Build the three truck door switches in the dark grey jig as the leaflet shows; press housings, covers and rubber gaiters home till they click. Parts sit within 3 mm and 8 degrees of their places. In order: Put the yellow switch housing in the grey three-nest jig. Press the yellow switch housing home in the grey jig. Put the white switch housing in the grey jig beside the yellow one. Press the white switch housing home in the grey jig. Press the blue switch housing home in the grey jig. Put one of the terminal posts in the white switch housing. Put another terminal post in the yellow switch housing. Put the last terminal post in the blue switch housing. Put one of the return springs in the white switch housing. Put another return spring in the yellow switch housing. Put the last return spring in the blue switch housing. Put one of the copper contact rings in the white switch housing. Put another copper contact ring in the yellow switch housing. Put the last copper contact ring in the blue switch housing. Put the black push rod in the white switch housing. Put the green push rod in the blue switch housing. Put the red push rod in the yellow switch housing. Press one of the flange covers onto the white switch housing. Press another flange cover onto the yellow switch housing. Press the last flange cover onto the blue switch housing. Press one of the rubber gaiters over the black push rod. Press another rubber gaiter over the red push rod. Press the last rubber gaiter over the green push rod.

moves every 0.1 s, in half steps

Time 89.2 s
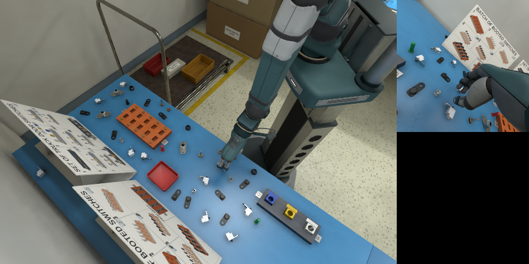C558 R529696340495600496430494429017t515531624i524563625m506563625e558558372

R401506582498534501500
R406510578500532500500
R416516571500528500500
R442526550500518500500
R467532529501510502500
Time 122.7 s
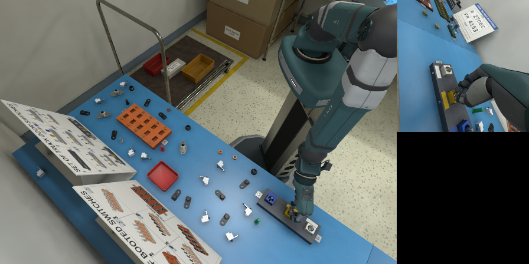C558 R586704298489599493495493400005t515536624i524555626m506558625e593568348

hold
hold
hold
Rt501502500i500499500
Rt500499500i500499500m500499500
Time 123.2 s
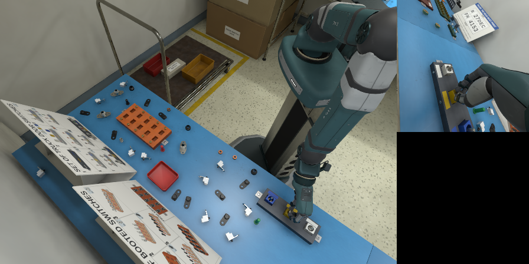C558 R586705298489599493495493400005t515536625i524555626m506558625e592568347

Rt500498500i500502500m500502500
Rt500496500i500504500m500505500
Rt500491500i501513500m500511500
Rt500493500i500512500m500508500
Ri500507500m500504500
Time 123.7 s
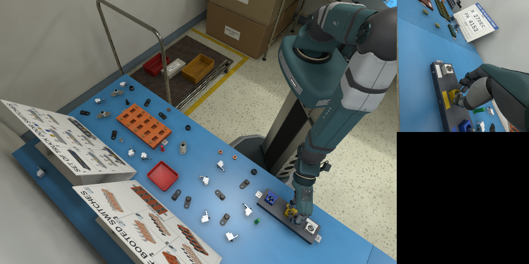C558 R586705298489599493495493400023t515528625i524565626m506567625e592568347

hold
hold
hold
R500490500
R500472500
R486460508500502500500
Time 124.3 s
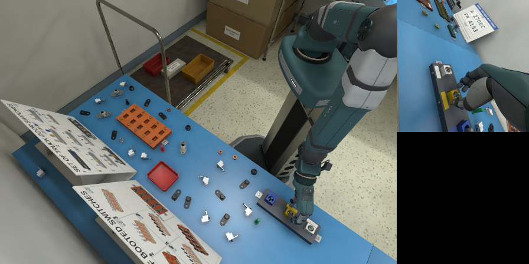C558 R586703298489599493495493400025t515527625i524567626m506567625e593566349

R463456517500510500500
R432466532499518498500
R401480545500526497500
R383492553500532497500
R378498557500534497500
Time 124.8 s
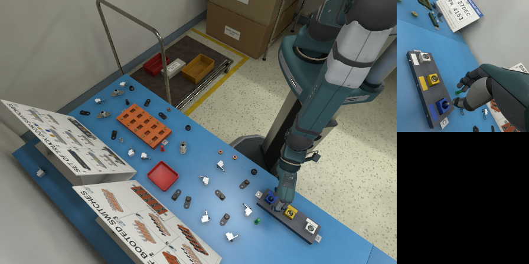C558 R567695307490599495477493403025t515527625i524567626m506567625e582559356

R376500558499534498500
R375502559500534500500
R373502560500534500500
R373502560499534498500
R373502560499534498500
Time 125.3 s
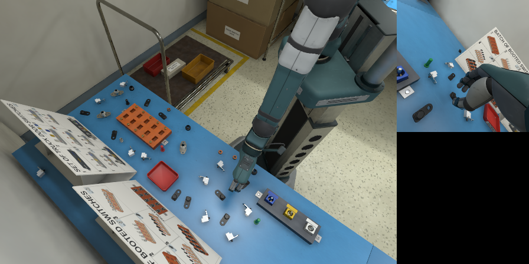C558 R535695321490600497448493415025t515527625i524567626m506567625e564559366

R374502562499532498500
R374502562500532500500
R374502562500530500500
R376502561500530500500
R376500561497528500500
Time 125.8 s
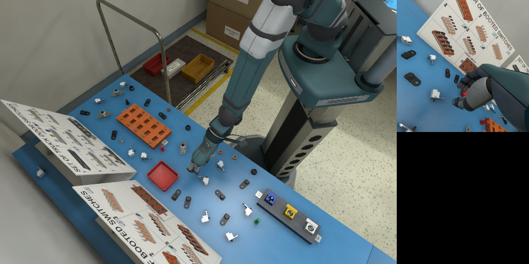C558 R503696336492600499425493434025t515527625i524567626m506567625e549562377

R376500561498528501500
R376502561498526501500
R376502561500524500500
R378502559499522498500
R379500561497522500500
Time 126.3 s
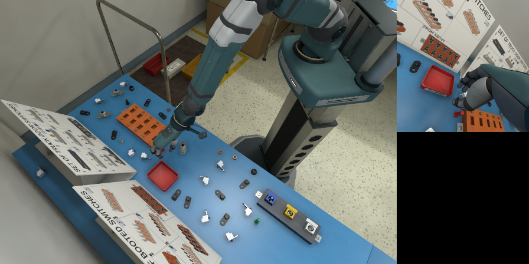C558 R470696351493600499412494453025t515527625i524567626m506567625e537570388

R379500561498522501500
R380502560498520501500
R379502558498518501500
R381506557498518501500
R385512556498516501500
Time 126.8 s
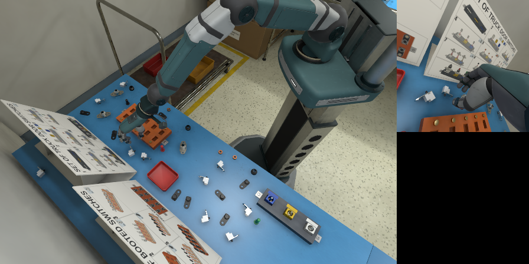C558 R438697366494600499405494470025t515527625i524567626m506567625e527584397

R405520547498512501500
R436526532498508501500
R467524516
R488514507500502503500
hold
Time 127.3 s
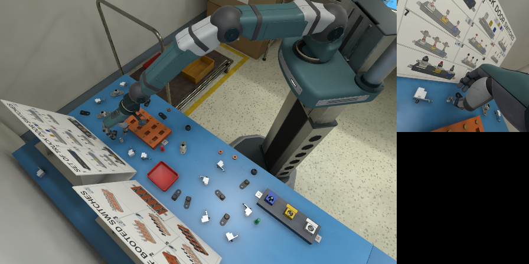C558 R423702374493600498403493477025t515527625i524567626m506567625e523599402

hold
hold
R499520498
R497542500
R498552501
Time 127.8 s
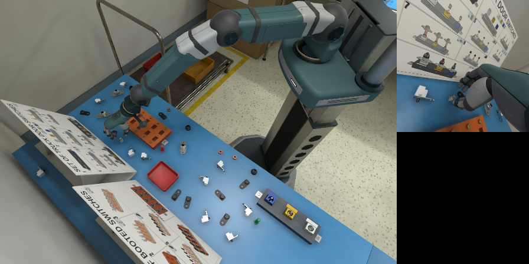C558 R423707374493600498403493477025t515527625i524567626m506567625e522604401

R498546501
R500526500
hold
R500500500
hold
Rt500507500i500493500m500495500
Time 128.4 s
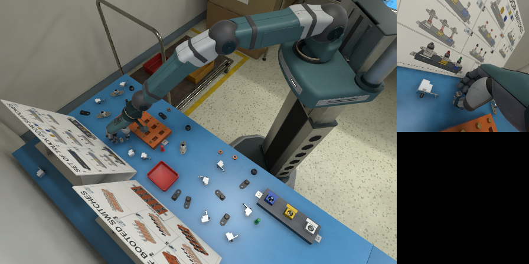C558 R423713374493600498403493477025t515527625i524567626m506567625e522610401

hold
Ri500492499m500495500
Rt500506500i499492499m500495500
Rt500505500i500493500m500495500
Rt500505500i500494500m500495500
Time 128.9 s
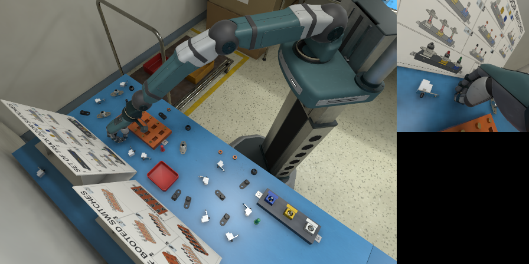C558 R423713374493600498403493477006t515536625i524555626m506559626e522610401

Rt500501500i500499500m500494500
Rt500505498i499498499m500498499
R500498500
R500480500m500500499
R500460500m500499499
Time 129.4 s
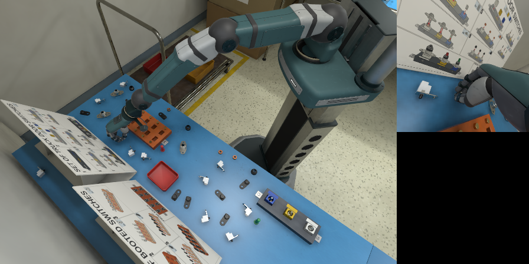C558 R423710374493600498403492477005t515537624i524555626m506558626e522608401

R502446499
R509444496
R537450483502496499500
R571460468502492499500
R600474457500490500500
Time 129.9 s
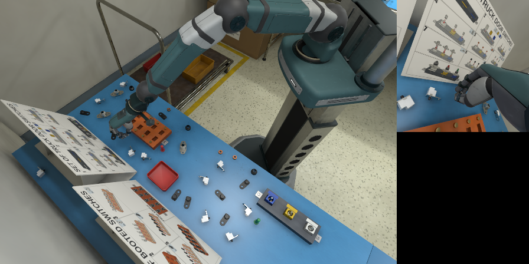C558 R433698369493600498404492473005t515537624i524555626m506559626e525590400

R618486448500488500500
R625492444500484497500
R626494443500484497500
R628496441499482498500
R628498441500480500500t501503499i499497499m500498499
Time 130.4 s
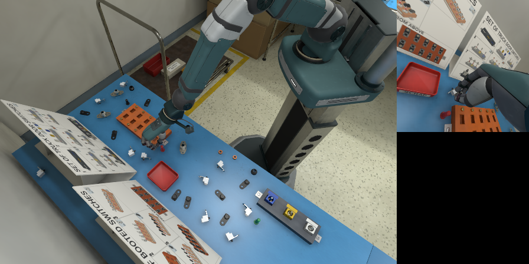C558 R466695355493600497409492459005t515537624i524555626m506559626e535571391

R628496441502480499500
R628496439500478497500
R627496440500478497500
R627496440499476498500
R627496440499476498500
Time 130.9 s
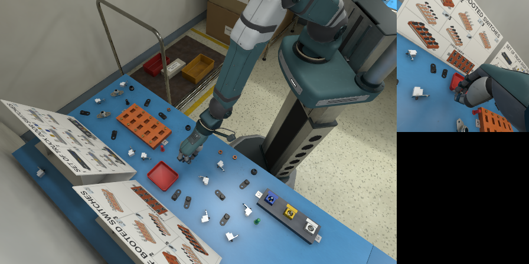C558 R500694341494600496419492441005t515536624i524554626m506558625e547562381

R630496440499474498500
R630496440500472500500
R628496439500470500500
R628496439499470498500
R631496439500468497500
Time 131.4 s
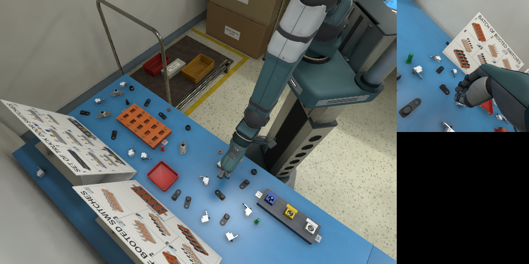C558 R533693326495600494438492422005t515536624i524554626m506558625e561557370

R631498439500466497500
R631498439499466498500
R630502440499466498500
R622508443499468498500
R591520458499476498500
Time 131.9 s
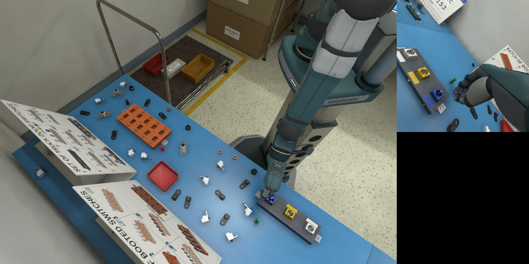C558 R565694312497600493463493407005t515536624i524554626m506558625e579556360

R557528473499486498500
R529522486
R512508493
hold
hold
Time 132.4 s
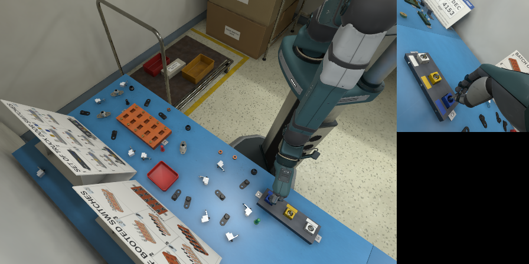C558 R571697310498600493467493406005t515536624i524554626m506558625e582560355

hold
hold
R503510500500498500500
R504520502
R503522500
R500522500
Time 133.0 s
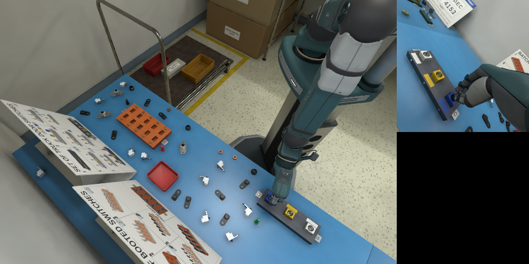C558 R571701310498600493468493406005t515536624i524554626m506558625e582563353

R500524500
R501526502
R501516502
R500506500
hold
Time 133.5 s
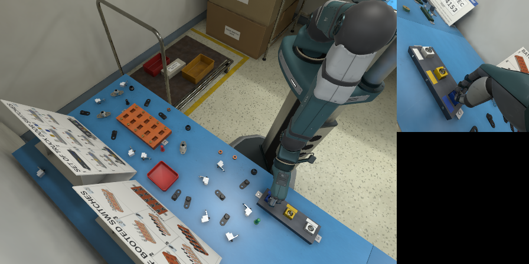C558 R571705310498600493468493406005t515536624i524554626m506558625e581567351

hold
Rt501503499i500498499
Rt500501500i500499500m500499500
Rt500499500i500501500m500501500
Rt500497500i500503500m500504500
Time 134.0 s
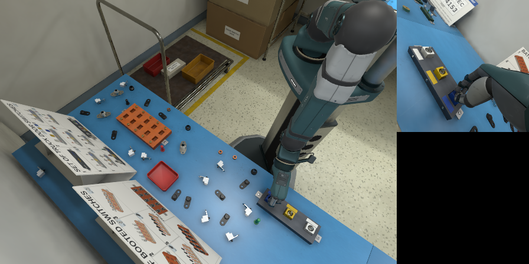C558 R571705310498600493468493406007t515535625i524555626m506559625e581567351

Rt500495500i500505500m500506500
Rt500492500i500512500m500509500
Rt500495500i500510500m500504500
Ri500506500
hold
hold
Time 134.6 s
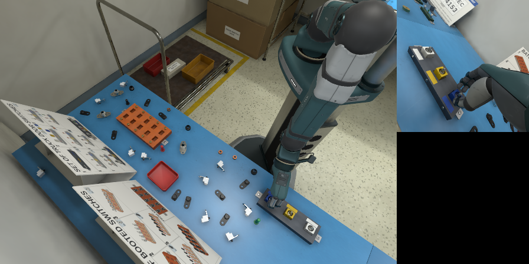C558 R571705310498600493468493406023t515528624i524566626m506566625e581567351

R500496500
R500480500
R500464500
R500472503
hold
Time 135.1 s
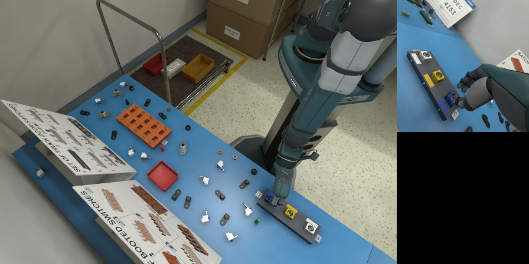C558 R571700310498600493468493406023t515528624i524566626m506566625e582563354

hold
hold
hold
Rt500495501i499505501m500496498
Rt500483502i497519502m499484486
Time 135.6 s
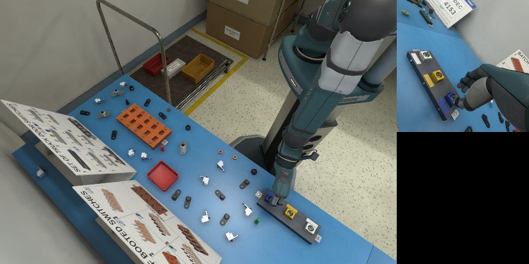C558 R571700310498600493468493406026t515526625i524569627m506563624e582562354

Rt500470501i495531500m499477466
Rt501467498i493532497m499483457
Rt501476496i494521496
Rm501500486
Rm501500495
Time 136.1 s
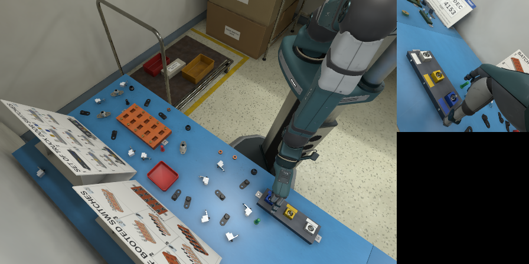C558 R571700310498600493468493406069t515489623i516605624m506542578e582562354

Rm501501496
Rt500499500
hold
hold
hold
R500494500t500515501i500490501
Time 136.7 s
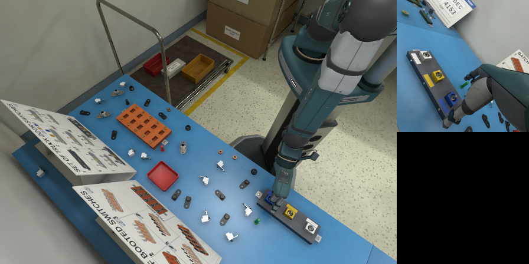C558 R571700310498600493468493406071t515488623i516605624m506543575e582562354

R498488501500500500500t500516501i500488501
R496486508t500513499i500487500
R492486513501500502500t500509493i500488490
R486490522501502502500t500511485i500487483
R481494529501504502500t500510484i500490484
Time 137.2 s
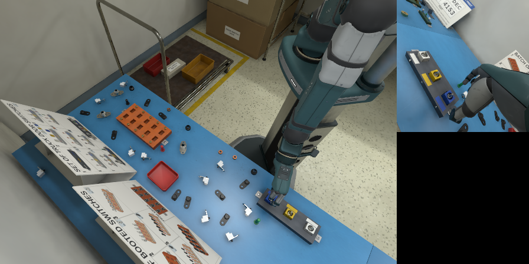C558 R570697312497600493467493406037t516510618i516582616m506543575e582559356

R476500535502504503500t501511489i501491492
R473504542502504503500t501512495i501490498
R471506546504506505500i501495499
R470508547504506505500t501503499i501494499
R468508548504506505500t500499500
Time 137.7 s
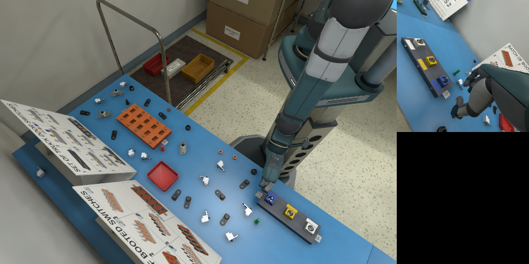C558 R563698323493600496463494407017t517524606i517570607m506543575e576559359

R467508549504506505500t500499500i500497500
R468508551504508505500t500502500
R467508549504508505500t500500499
R468508548504508505500t500504499i501496499m500500498
R468508548504508505500t500502500i500500501m500500499
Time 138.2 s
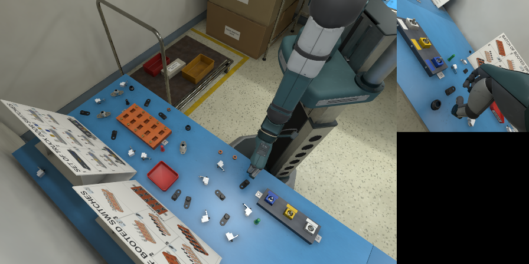C558 R554700336489599499457495410015t517525606i517566607m506543574e568561362

R467508549504510505500t500504499i500497499m500500499
R467508549504510505500t500501501i499502501m500500501
R468506548504510505500i500501500
R470508547505510504500t500499501
R473510542504508502500
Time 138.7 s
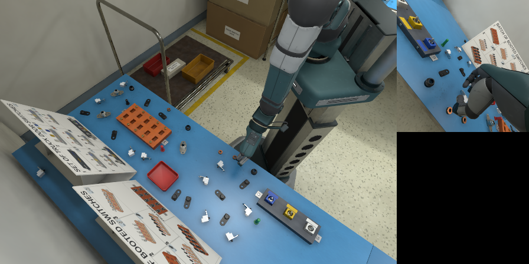C558 R546702349486599503449496414012t517527607i517567608m506543574e559563367

R476512535504506502500
R482516526502506503500
R487518519
R493518510501502502500
R496514505
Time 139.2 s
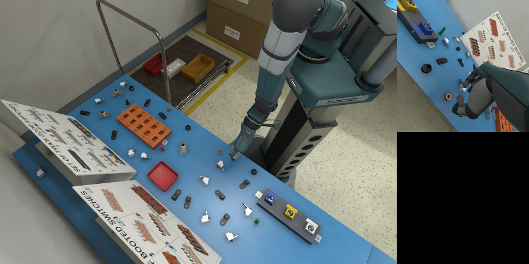C558 R542706355484599506446496416013t517527607i517567608m506543574e553568368

hold
hold
hold
R500516500
R500532500
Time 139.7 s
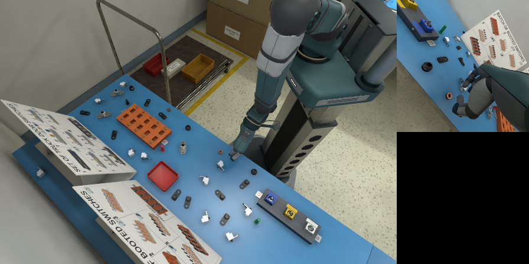C558 R542708355484599506446496416013t517527607i517567608m506543574e552570367

R498542501
R498544501
R500540500
R500534500
R500520500
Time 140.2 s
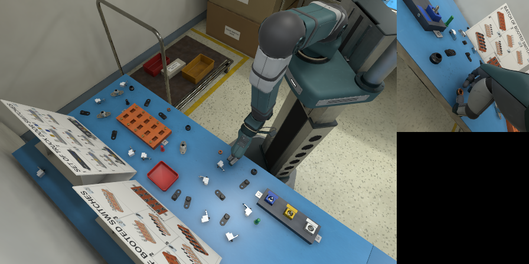C558 R541719355484599506446496416013t517527607i517567608m506543574e548582364

hold
hold
Rt501505500i501495500
hold
R500502500i500495500
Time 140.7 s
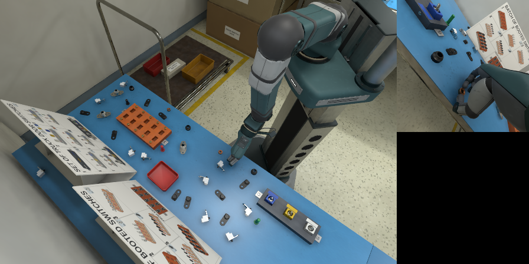C558 R541720355484599506446496416008t517530606i518563607m506543574e548582364

Ri500495500
hold
Rt500498500i500499500
Rt500501499i500499499m500500497
hold
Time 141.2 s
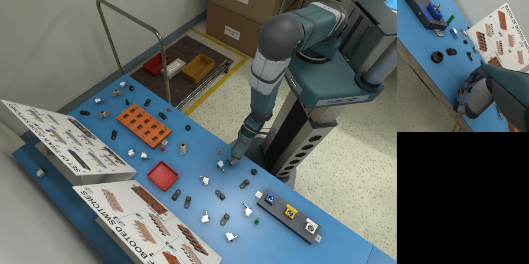C558 R541720355484599506446496416006t517530606i518560607m507543574e548582364

R501492502t501503499i501497499m500500497
R501472502m500500497
R500456500m500500497
R500446500t500501500m500500497
R507444490500496500500i500498500m500500497
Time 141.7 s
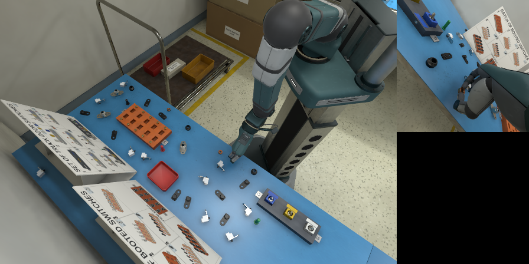C558 R542712355484599506446496416004t518532606i519560607m507543568e551574366

R522448469500490500500m500500499
R539462442500480500500
R559478415500470500500i500497499
R572486398500466500500
R578490393500464500500
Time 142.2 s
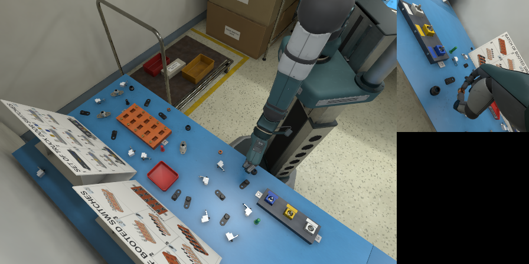C558 R553703338483598502464496407005t518532606i518560608m507543567e566563361

R581492394500466500500
R585492396499468498500
R588490396499470498500i501497498
R589492398499472498500t500503499i501495498m500501499
R592492398500472500500
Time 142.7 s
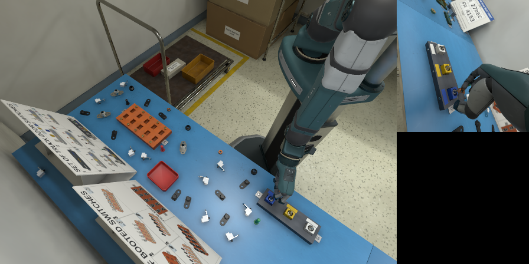C558 R574700311483598498493496400004t518532606i518560608m507544567e585562353

R593492403500474500500m500501498
R592494406499476498500
R588500411499480498500t500503498
R570512429499484498500
R545526457500490500500
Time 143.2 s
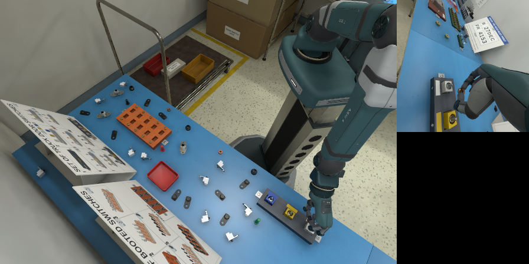C558 R596700287484599495513497401004t518532606i518559608m507545565e599566348

R525526480
R510512493497498500500t500502499
R504502499t500501499i501497499
Rm500499501
Ri500497499m500499502
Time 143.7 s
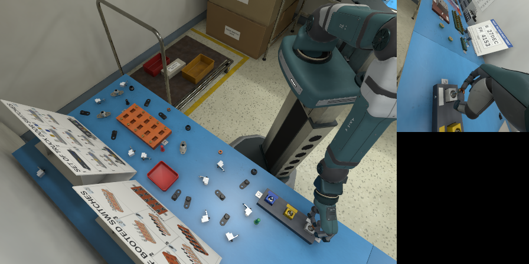C558 R599704284484598494516496401005t518532606i519560608m507544565e601570346

R500502500497498502500
R500506500493492508500
R501512502493488510500
R501516502493490508500
R500518500495496504500
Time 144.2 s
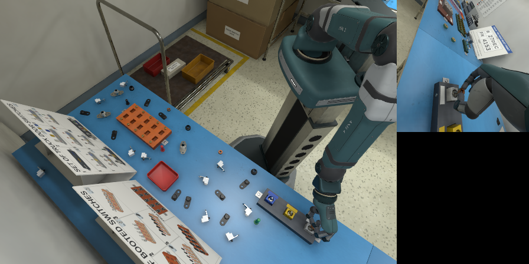C558 R599706284479597488522492403004t518532606i518560608m507544567e602572344

R500522500498498501500
R500518500
R500508500
hold
hold
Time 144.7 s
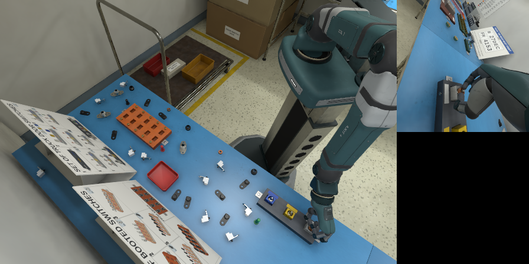C558 R599709284479597487523492403004t518532606i518560608m507544567e601576343

hold
Ri501497499m500500501
Rt500501500i500499500
Rt500499500i500501500m500500499
Rt500496500i499503500m500500499
